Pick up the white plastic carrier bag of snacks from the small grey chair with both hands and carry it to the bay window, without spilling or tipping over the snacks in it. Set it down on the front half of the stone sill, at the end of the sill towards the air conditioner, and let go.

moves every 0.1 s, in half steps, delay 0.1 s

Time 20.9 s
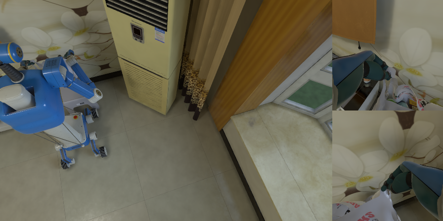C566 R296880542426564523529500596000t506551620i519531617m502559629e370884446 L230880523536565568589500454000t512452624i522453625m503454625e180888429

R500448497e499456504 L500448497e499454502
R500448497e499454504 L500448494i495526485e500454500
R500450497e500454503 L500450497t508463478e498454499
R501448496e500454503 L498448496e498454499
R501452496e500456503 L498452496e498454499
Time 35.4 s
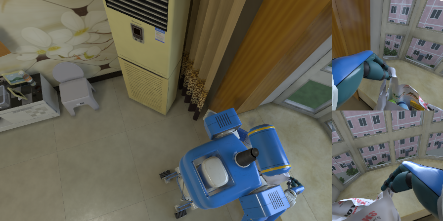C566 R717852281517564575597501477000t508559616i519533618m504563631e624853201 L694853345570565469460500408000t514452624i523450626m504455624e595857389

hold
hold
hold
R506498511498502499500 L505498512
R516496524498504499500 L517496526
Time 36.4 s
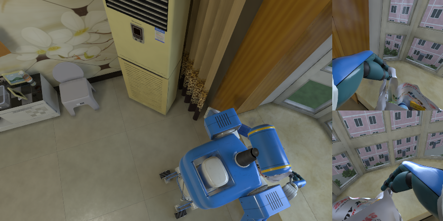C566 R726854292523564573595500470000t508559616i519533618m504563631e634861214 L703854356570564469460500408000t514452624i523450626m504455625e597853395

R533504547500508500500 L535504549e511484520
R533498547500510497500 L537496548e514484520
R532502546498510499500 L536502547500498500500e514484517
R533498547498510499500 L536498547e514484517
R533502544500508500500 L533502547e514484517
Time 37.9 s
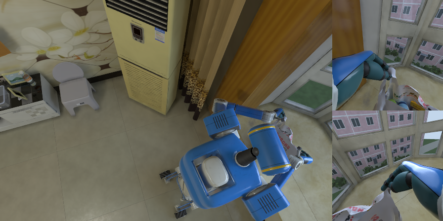C566 R755860327539564566586500449000t508559617i519533618m504563631e666860246 L733860391570565470461499408000t514452624i523450626m504455624e610842405

R522528532500506500500e532484518 L527522536
R516540522e521490513 L519538527
R508548509500504500500e503498508 L512544516
R502554504500502500500 L505554507
R501552498 L502550501
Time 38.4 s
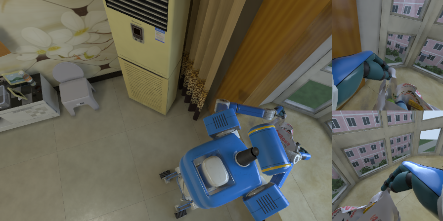C566 R759871333541565564584500446000t508559616i519533618m504563631e669858249 L739870398570564470461500408000t514452624i523450626m504455625e613843403

R495558496e497502495 L495558496
R497554495e504498493 L497552497
R498556493e508496491 L493556499502500501500
R500554494497502500500e506498500 L496554502502500501500
R498552493495502503500 L496554502502498504500
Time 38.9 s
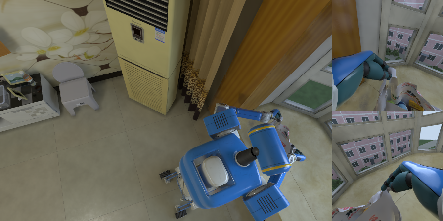C566 R759886332542565564584500445000t508560616i519533618m504563631e669858248 L739885398570565471461500408000t514452624i523450626m504455624e612847398

R498554490495502503500 L496558502503498505500
R499556492493502505500 L495556503502498507500
R501558490493502505500 L493558505503498508500e516504485
R501554493493502505500e516490509 L496556507503498508500e520502486
R501554490492502506500t510517490e524486503 L496554507503498508500e523504483
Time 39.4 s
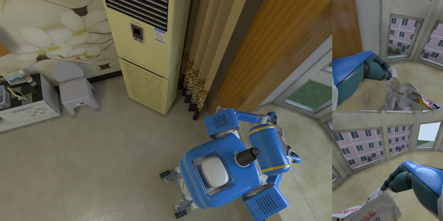C566 R760901331540570559583500444000t509561615i519533618m504563631e669858250 L738901400566570473463500407000t514452624i523450626m504455625e615849393

R502550489492502506500e522490508 L498552506503498508500e521504481
R501544490493502505500e511494515 L496546505503498508500
R498536493495502503500 L495536503502498507500
R498520496 L496520502502498504500
hold
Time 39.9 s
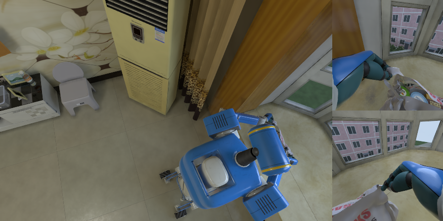C566 R760912329538574555582500443000t509561615i519533618m504563631e672856252 L738912401563574475464499407000t514452624i523450626m504455625e619850390

hold
hold
hold
hold
hold
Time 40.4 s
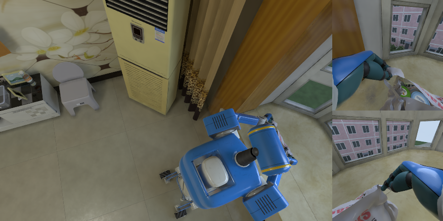C566 R760912329538574555582500443000t508561615i519533618m504563631e672856252 L738912401562574476464500407000t514452624i523450626m504455625e619850389

L500494497
hold
hold
hold
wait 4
Rm501473486 Lt507464479i494526486
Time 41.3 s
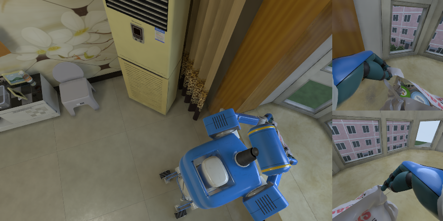C566 R760912329538574555582500443000t508560616i519532617m504563631e672856252 L738912401563574476464500407000t514452624i523450626m504455625e620850389

Rt509505497i500502500m501481489 Lt505478488i496518491m500502497
Rt505480506i503525508m500499495 Lt502506499i498497499m500488500
Rt503464509i504536508m500509495 Lt502523501i499481500m499472502
Rt505462509i502534507m500511495 Lt501532502i499476500m500477503
Rt505465505i501520502m500512498 Lt501529503i499483500m500483501
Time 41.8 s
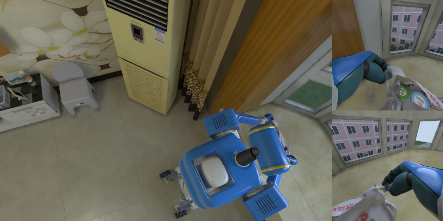C566 R760912329538574555582500443008t511540622i522558625m504567626e672856252 L738912401562574476464500407007t515461623i522439626m504438625e620850389

Rt503485501i499511500m500505499 Lt500513500i499491499m501492499
R498498499t501495500i499506500m500501500
Rt500501500 Li500499500m500497500
hold
R497494497t500499500i500502500m500501500 L496494499t500502500i500498500m500498500
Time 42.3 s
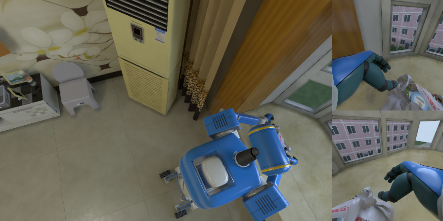C566 R760912329538574555582500443040t515519624i521574625m504575625e672856253 L738912401562574476464500407040t516481624i521426625m504426625e620850389

R492482488 L486484504
R486468477t500496500i500504500m500504500 L475470507t500504500i500496500m500496500
R476454466 L463454513
R470446461t500496500i500504500m500504500 L455446512t500504500i500496500m500496500
R467442458 L450442512e445486542
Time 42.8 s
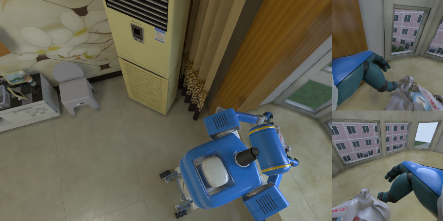C566 R757906324538574555582500443047t515516624i521578625m504578625e670858247 L733906403563574476464500407047t515484624i521422625m504422625e614850393

R466440460t500497500i500503500m500503500e486504446 L448440508t500504500i500497500m500497500e446484541
R463440463e485502447 L448438505e446482538
R459440465t500497500i500503500m500503500e484500452 L449438501t500503500i500497500m500497500e447482534
R461442466 L450440499e451480529
R464444466t500497500i500503500m500502500 L450444499t500502500i500497500m500497500e454480526
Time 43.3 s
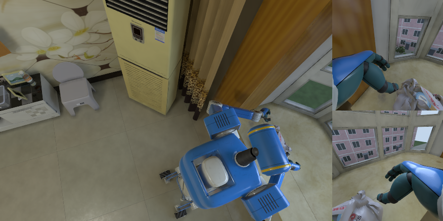C566 R748892315538574555582500443055t515512624i521582625m504582625e665859233 L720891405563574476465500407056t515489624i521418625m504418625e600847403

R468450470 L457450500t500502500e461480524
R471458475 L466458500m500499500
R483474486 L479474500
hold
L498496499
